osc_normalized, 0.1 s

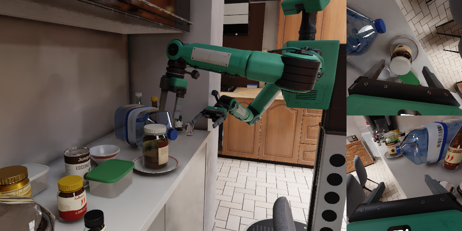R 484 232 1004, 39 85 -35, 91 -41 0, 110. L 539 582 1125, 15 10 -98, -71 70 -4, 104. Camera 234 1436 1316, 31 -92 -22, -95 -32 0

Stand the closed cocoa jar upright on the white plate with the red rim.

[0.000, 0.000, 0.000, 0.000, 0.000, 0.000, -1.00, -0.077, -0.053, 0.022, 0.052, -0.073, 0.001, -0.89]
